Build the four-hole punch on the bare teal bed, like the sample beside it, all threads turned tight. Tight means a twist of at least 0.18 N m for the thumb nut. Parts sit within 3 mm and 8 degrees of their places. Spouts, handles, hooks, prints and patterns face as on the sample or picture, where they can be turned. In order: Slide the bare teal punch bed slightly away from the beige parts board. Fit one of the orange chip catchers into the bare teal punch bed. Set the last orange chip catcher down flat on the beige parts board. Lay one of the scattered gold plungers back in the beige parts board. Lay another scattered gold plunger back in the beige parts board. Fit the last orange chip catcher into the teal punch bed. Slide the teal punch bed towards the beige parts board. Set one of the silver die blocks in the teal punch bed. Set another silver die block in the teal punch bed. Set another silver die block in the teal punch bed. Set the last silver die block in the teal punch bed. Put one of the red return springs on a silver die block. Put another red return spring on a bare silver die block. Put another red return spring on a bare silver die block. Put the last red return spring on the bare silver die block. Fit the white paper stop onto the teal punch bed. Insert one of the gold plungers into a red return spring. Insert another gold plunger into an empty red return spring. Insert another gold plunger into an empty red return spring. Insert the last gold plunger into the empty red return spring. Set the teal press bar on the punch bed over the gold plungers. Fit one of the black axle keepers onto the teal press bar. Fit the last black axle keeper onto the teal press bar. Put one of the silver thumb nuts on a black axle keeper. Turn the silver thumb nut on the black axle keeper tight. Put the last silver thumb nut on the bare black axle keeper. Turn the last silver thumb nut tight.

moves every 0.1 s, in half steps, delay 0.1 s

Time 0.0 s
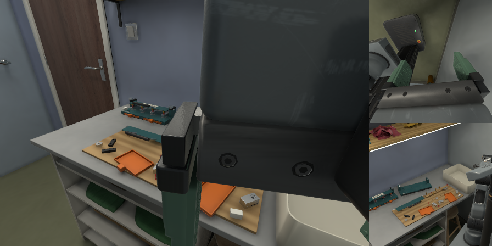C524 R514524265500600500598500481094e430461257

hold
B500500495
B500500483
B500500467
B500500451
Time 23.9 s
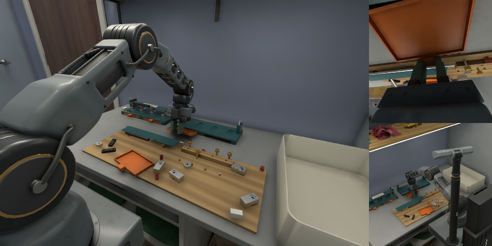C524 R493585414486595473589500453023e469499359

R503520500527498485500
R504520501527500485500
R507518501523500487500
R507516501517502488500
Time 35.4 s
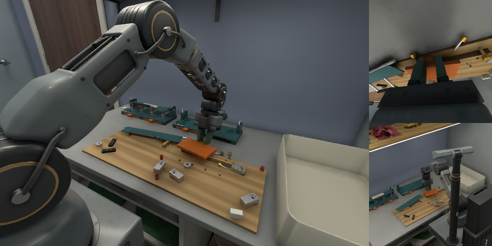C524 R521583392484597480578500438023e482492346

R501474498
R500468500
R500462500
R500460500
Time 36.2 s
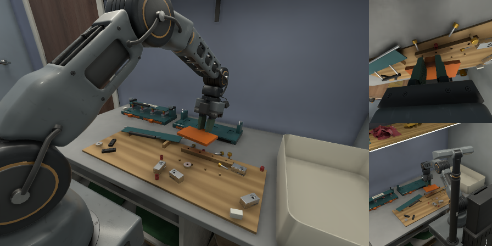C524 R521570392484597480578500438023e480487342

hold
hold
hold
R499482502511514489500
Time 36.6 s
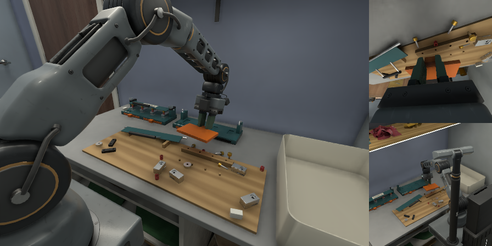C524 R521567392483597480578500438023e479486342

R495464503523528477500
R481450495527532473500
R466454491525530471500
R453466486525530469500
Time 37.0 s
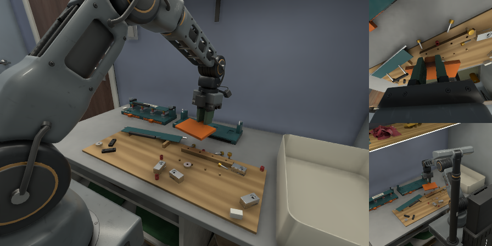C524 R519561392495600495567500426023e473477335

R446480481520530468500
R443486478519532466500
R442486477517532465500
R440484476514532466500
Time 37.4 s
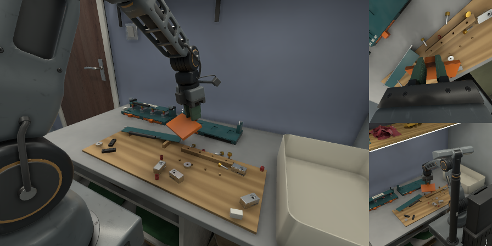C524 R508555389520597510548499412023e458465321

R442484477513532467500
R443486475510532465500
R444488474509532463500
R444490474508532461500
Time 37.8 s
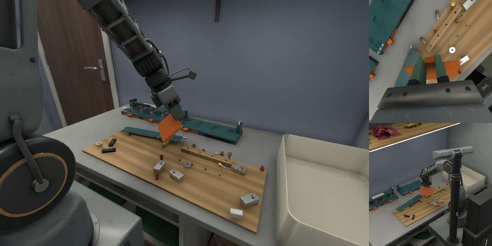C524 R495552383548587511526498404023e447461312

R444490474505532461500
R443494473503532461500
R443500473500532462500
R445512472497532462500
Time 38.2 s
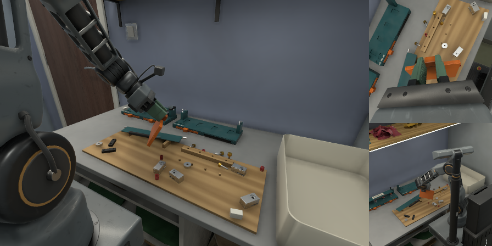C524 R482550378573569500503498400023e442461312

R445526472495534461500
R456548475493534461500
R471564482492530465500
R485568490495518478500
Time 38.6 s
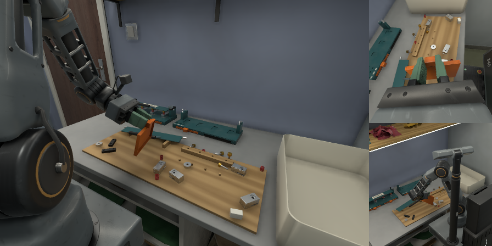C524 R471555372587544480478498402023e436467330

R494558495
R500534497500502500500
hold
hold
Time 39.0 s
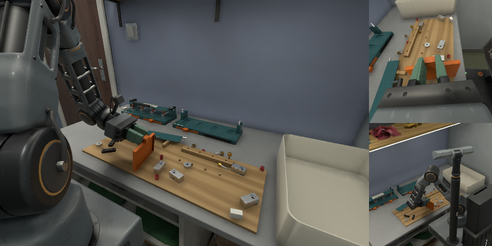C524 R469567371589534471470498405023e432476344

R500500500
hold
R500504500
R500508500
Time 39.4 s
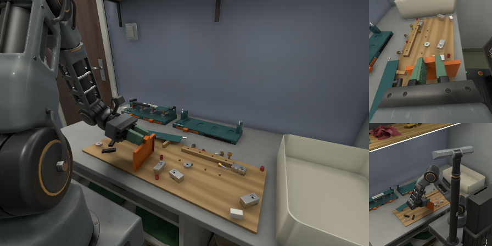C524 R469567371589535471470498405023e432476344

R500508500
R500506500
R500506500
R500506500
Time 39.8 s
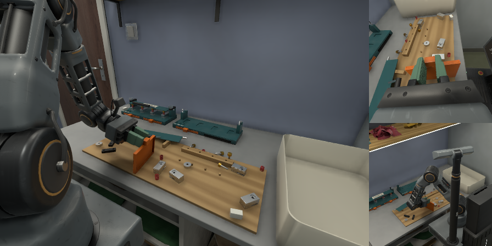C524 R469569371589535471470498405023e432477345

R500500500
hold
hold
hold
hold
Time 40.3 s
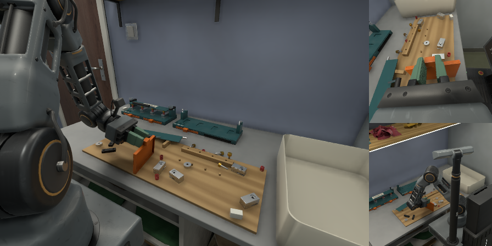C524 R469569371589535471470498405023e432477345

hold
R500502500500498500508
R497504500
R492504504502498501500
R488504506501500506500
R485504506503500512500
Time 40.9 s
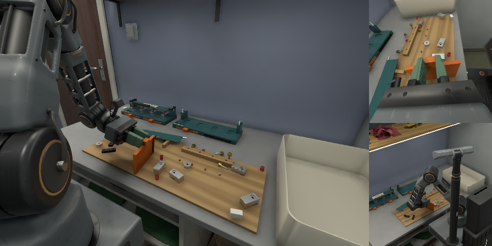C524 R468569371590534472471499404023e431477345

R483506505505500519500
R485508506507500526508
R489508504508500532500
R493508502510498536500
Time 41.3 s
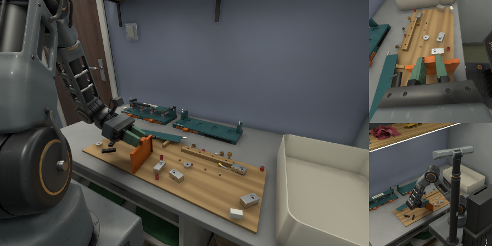C524 R465569372585544473470499405024e432475342

R493508502511500537500
R493508502513500538500
R493508502512500540500
R494508501510500539500
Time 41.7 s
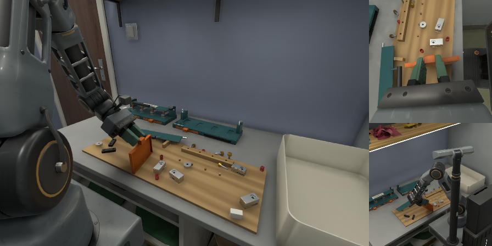C524 R464570372571566477470499405024e436469333

R494508501510500539500
R493508502512500540500
R493508502512500540500
R493508502511500537500
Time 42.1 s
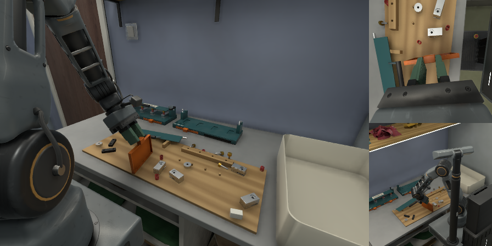C524 R463570372551584483470498405024e440464325

R493506502510500533500
R493506502505500522500
R496508502503500510500
hold
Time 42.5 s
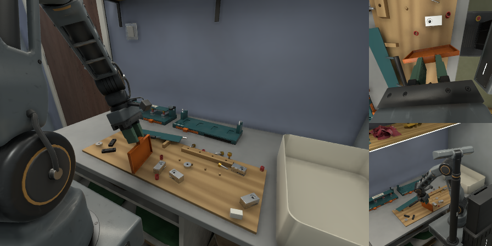C524 R462570373532594488470498405024e443462319

hold
R496508502502500504500
R490508503502500507500
R483510505503500510500
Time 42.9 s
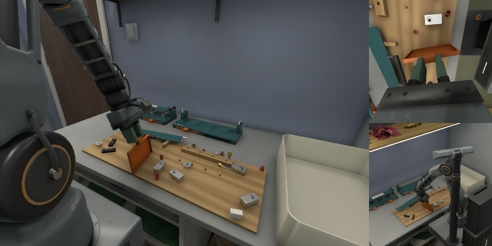C524 R461570373531594489470498405024e443462319

R478512508504500511500
R473514509504500514500
R471518510503500515500
R470520509503500515500
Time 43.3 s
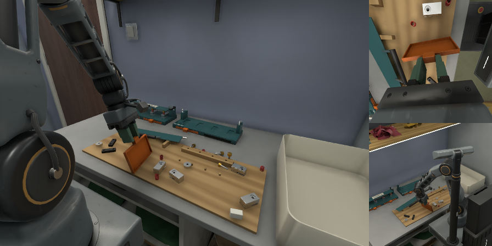C524 R456570374526596491470499405024e442462319

R467524510505500517500
R467528510505500517500
R469532511504502518500
R470536509504502518500
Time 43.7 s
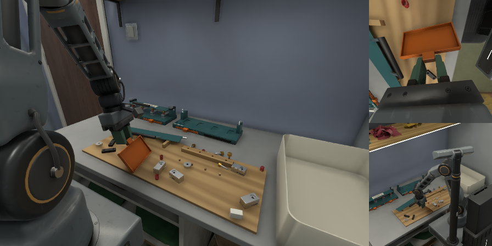C524 R449574377516598494470499405024e441463321

R475536509503502515500
R479536507503500515500
R481536505505500517500
R486536504505502517500
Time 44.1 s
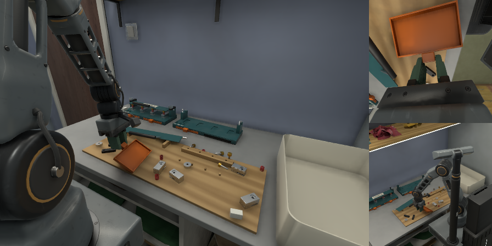C524 R443580379506600497469499405024e441465326

R490534503503502515500
R493530499503500512500
R496524499504500511500
R498518499
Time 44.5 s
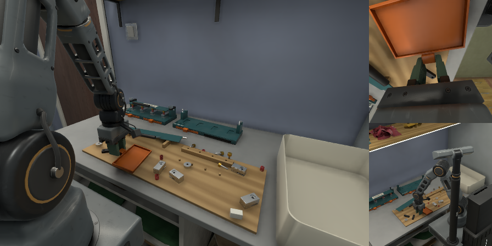C524 R441587379497600501469500405024e442467331

R500514500
hold
hold
hold
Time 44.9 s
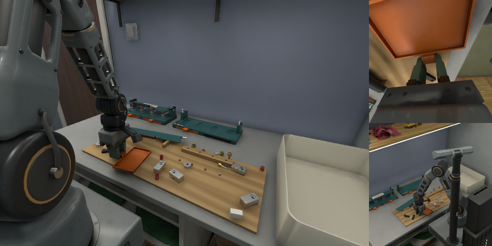C524 R441590379494600501469500405024e442468333

R500502500500500503510
R500502500500500503509
hold
hold
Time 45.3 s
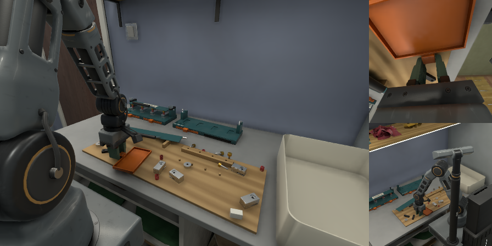C524 R441590379493600502469499405029e443468333

hold
hold
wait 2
R500478500
R502454501500498500500
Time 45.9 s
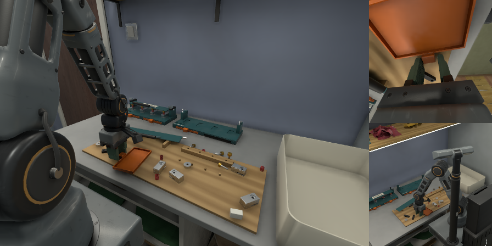C524 R441590379493600502469499405032e443468333

R508438503501486506500
R519436508503474512497
R538450513503468515500
R554468515503466515500
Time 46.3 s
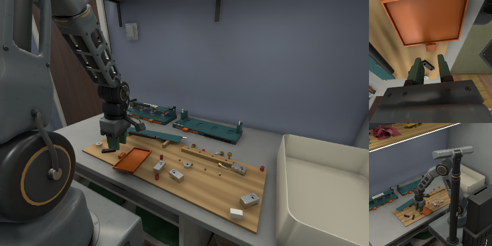C524 R443578380488599502478499402032e444464324

R564486520500466516500
R568496518500466516500
R569500519500466516500
R569500519498466516500
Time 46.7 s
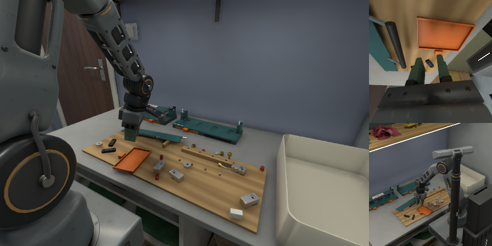C524 R456574384476597499504499400029e450466326

R569500519496466515500
R568500518496466515500
R569500516496466515500
R570500517494466513500
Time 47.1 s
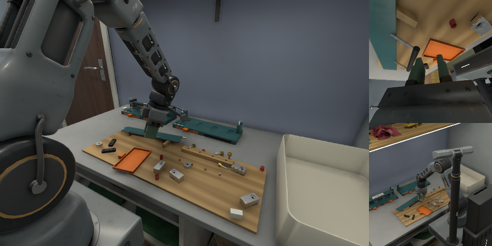C524 R471573388466593489529499404029e460472335

R570500517494466513500
R569500516492466514500
R570498517490466513500
R572500519490466513500
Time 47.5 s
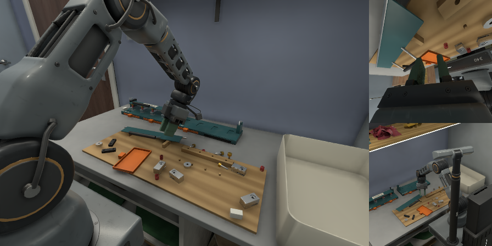C524 R486573391460588475553500415029e470481343

R572500516491466511500
R570502515490468510500
R566512514489468511500
R558526513488468509500
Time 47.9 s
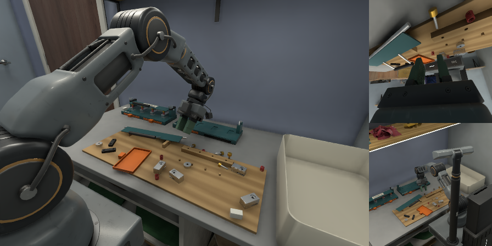C524 R502573395461582458572499431029e478496352

R537538509493480505500
R513540506
R503524502
R500508500
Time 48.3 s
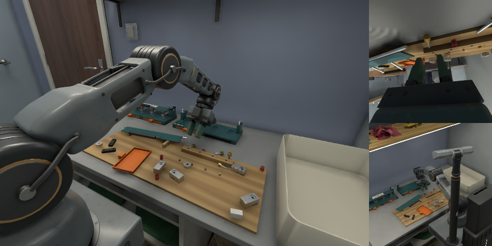C524 R510580396464578448582500442029e483511357

hold
R500500500
R500504500500498500500
R500522500500496500500
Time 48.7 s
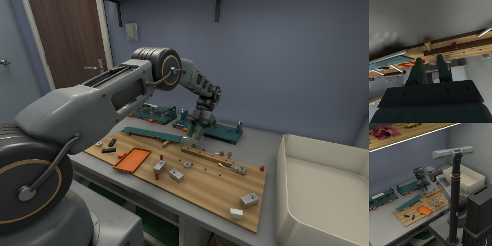C524 R510581396464578449582500442029e483511357

R498540499498496499500
R498542499
R500534500
R500520500
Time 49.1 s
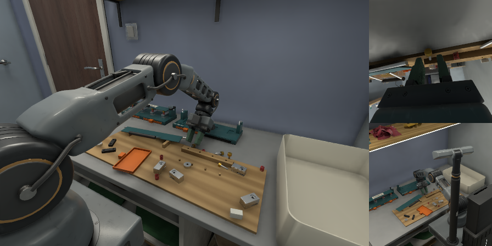C524 R510588396465578447583499444029e484515359

hold
hold
R500500500500500500480
hold
hold
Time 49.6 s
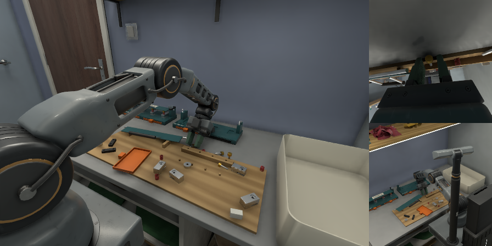C524 R510590396465578447583499444029e484516359

hold
hold
hold
hold
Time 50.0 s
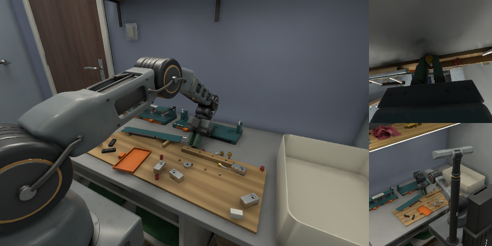C524 R510590396465578447583499444014e484516359

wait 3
R500476500
R501456496503500500500
R500456472509506495500
R496472443517514488500
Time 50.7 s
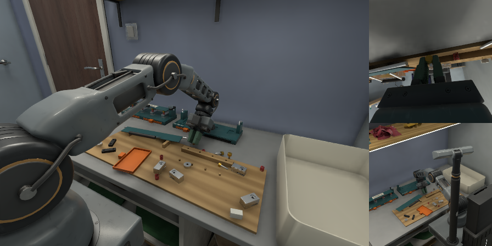C524 R510586396466578448583499444014e483512358

R495486425520518485500
R495496419520518485500
R496502418520516485500
R496500418519516482500
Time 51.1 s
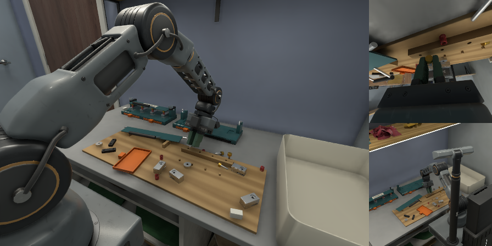C524 R509582382469588463576500435014e481490345

R496500415518518481500
R496502415516518482500
R496502418516516482500
R496502418516516480500
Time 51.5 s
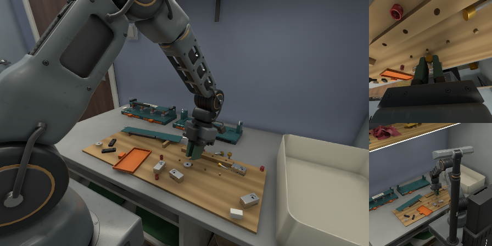C524 R509583363478595480567500425014e476476330

R497502416515516478500
R499504420512516481500
R499520443509510489500
R498534470
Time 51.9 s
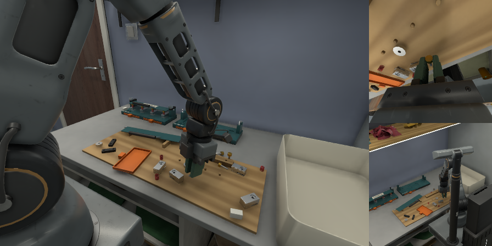C524 R508583346491599494557500418014e470467317

R499526489
hold
hold
hold
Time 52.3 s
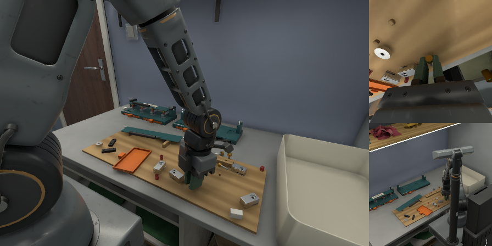C524 R508588341492600495556500417014e472468317

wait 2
R500502500
R500506500
R500510500498502499500
R502510501
